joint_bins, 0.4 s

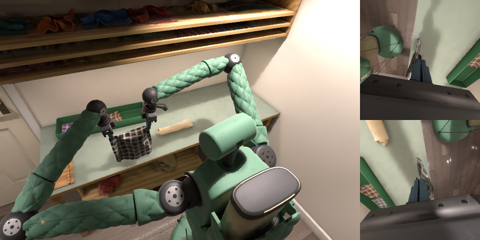R joints 124 14 -98 114 120 -70 6, 520 190 248, 0 14 -99, -100 2 0, 2. L joints 110 80 -84 128 114 -101 -38, 522 397 250, 1 -14 -99, 100 -1 1, 2. Torso joints 456. Base. Camera -263 420 1045, 64 -36 -68, -45 -89 4

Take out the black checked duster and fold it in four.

128 129 129 128 129 127 127 0 128 127 129 128 130 126 129 0 128 128 128 128
